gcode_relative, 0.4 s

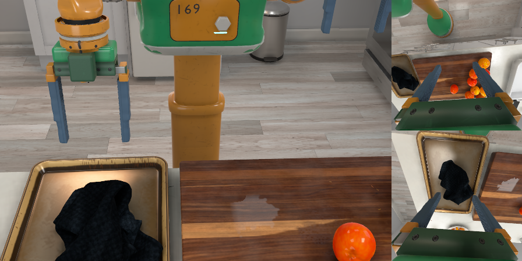R 419 -181 188, 15 0 -99, 1 100 0, 80. L 268 240 291, 0 0 -100, 0 100 0, 80. Camera 963 -61 591, -80 5 -59, 5 100 1

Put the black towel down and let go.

M2
